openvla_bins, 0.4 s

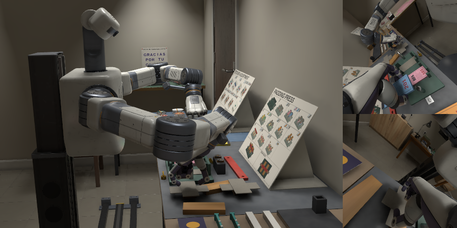R 55 220 1295, 3 98 21, -100 4 -6, 33, tips 15 14 109, 15 81 110, 6 43 74, -10 41 66, -21 39 59. L 80 69 1596, 4 98 21, -7 -21 97, 45, tips 15 -16 124, 24 -76 125, 6 -76 125, -10 -43 56, -22 -42 51. Base. Camera 1328, -3 -98 -21

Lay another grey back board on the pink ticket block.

128 128 128 128 128 128 89 128 128 128 128 128 128 128 128 128 128 128 128 128 128 128 103 149 60 128 127 127 81 128 128 128 128 128 128 128 128 128 128 128 128 128 128 128 128 128 128
